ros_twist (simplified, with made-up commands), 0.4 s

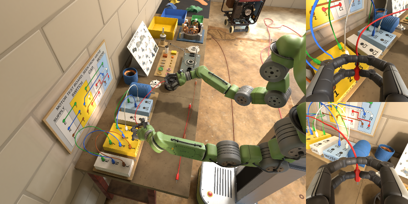R 636 -286 148, 90 30 -33, 38 -90 20, 0, tips 18 -6 130, 18 4 130, -18 12 129, -18 -11 129. L 713 98 140, 61 -54 -58, -70 -71 -9, 0, tips 19 5 129, 18 -4 129, -18 -11 129, -18 12 129. Base. Camera 478 630 1042, 17 -63 -76, -97 -24 -1

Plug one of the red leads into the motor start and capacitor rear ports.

right_twist: {linear: {x: 0.044, y: 0.048, z: 0.008}, angular: {x: 0.27, y: -0.28, z: -0.40}}
right_gripper: {position: 0.000}
right_thumb: {thumb_x: 0.000, thumb_y: 0.000, thumb_z: 0.000}
right_index: {index_x: 0.000, index_y: 0.000, index_z: 0.000}
right_middle: {middle_x: 0.000, middle_y: 0.000, middle_z: 0.000}
right_ring: {ring_x: 0.000, ring_y: 0.000, ring_z: 0.000}
left_twist: {linear: {x: 0.039, y: -0.043, z: 0.017}, angular: {x: -0.35, y: -0.36, z: 0.25}}
left_gripper: {position: 0.000}
left_thumb: {thumb_x: 0.000, thumb_y: 0.000, thumb_z: 0.000}
left_index: {index_x: 0.000, index_y: 0.000, index_z: 0.000}
left_middle: {middle_x: 0.000, middle_y: 0.000, middle_z: 0.000}
left_ring: {ring_x: 0.000, ring_y: 0.000, ring_z: 0.000}
cmd_vel: {linear: {x: 0.000, y: 0.000}, angular: {z: 0.000}}
